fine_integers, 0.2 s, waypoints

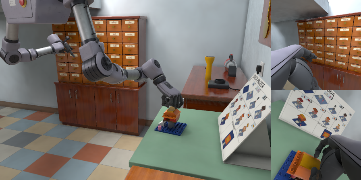R 316 -524 105, 0 -1 -100, 2 -100 1, 14, tips 16 25 108, 22 64 110, 5 43 74, -11 40 66, -27 38 60. L 512 436 293, 66 -9 -75, -46 -83 -30, 96, tips 15 12 123, 26 -105 124, 5 -106 125, -16 -106 122, -40 -102 103. Base. Camera -590 -962 496, 78 56 -29, 58 -81 -1
31556,-52404,10481,31313,235,54,1357,1553,2492,10837,2242,6394,10963,500,4304,7435,-1131,4015,6605,-2705,3767,5955,51171,43612,29309,-26967,8601,-10616,9600,1501,1199,12308,2592,-10542,12444,500,-10618,12530,-1612,-10639,12166,-3972,-10202,10318,0,0,0

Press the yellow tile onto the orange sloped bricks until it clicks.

31543,-52401,10430,31311,234,54,877,1541,2725,10833,2242,5895,10962,500,4305,7447,-1135,4024,6656,-2707,3766,5964,51142,43617,29316,-26968,8600,-10615,9600,1500,1195,12310,2592,-10540,12445,500,-10616,12531,-1612,-10638,12166,-3972,-10201,10319,-17,-8,-1
